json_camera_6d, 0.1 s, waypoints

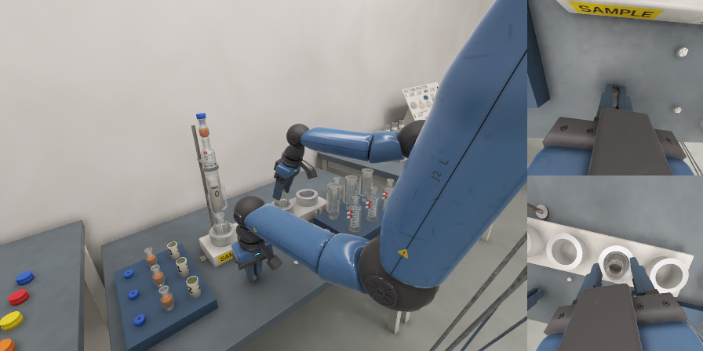R 64 59 904, -20 81 55, 55 -37 75, 53. L -27 273 698, 1 85 52, 89 -25 38, 12. Camera 533, -9 -92 -39
{"right": {"position": [0.064, 0.059, 0.904], "rotation": [-0.813, -0.450, 0.371, 0.548, -0.372, 0.749], "gripper": 0.053}, "left": {"position": [-0.027, 0.273, 0.698], "rotation": [-0.460, -0.459, 0.760, 0.888, -0.252, 0.385], "gripper": 0.012}}

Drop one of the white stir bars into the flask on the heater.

{"right": {"position": [0.062, 0.048, 0.900], "rotation": [-0.816, -0.446, 0.367, 0.541, -0.369, 0.755], "gripper": 0.053}, "left": {"position": [-0.027, 0.273, 0.698], "rotation": [-0.460, -0.459, 0.761, 0.888, -0.252, 0.385], "gripper": 0.009}}
